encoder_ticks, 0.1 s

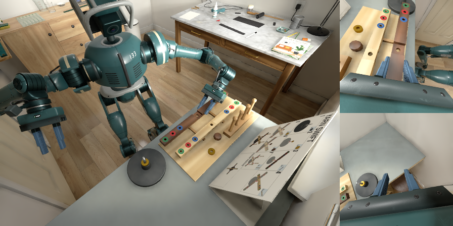R joints 106 77 -70 129 -104 93 59, 434 -332 255, 68 -12 -72, -18 -98 -1, 43. L joints 20 67 -11 108 -71 78 -54, 423 278 67, 17 -70 -69, -97 -23 0, 36. Torso joints 249. Base. Camera 849 -111 716, -58 27 -77, 48 88 -5
3249,2924,1247,3512,864,3109,2715,43,2276,2812,1922,3275,1244,2935,1433,36,249,0,0,2048

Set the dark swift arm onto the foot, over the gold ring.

3249,2924,1247,3512,864,3108,2715,43,2383,2761,1858,3323,1202,2942,1548,0,249,0,0,2048
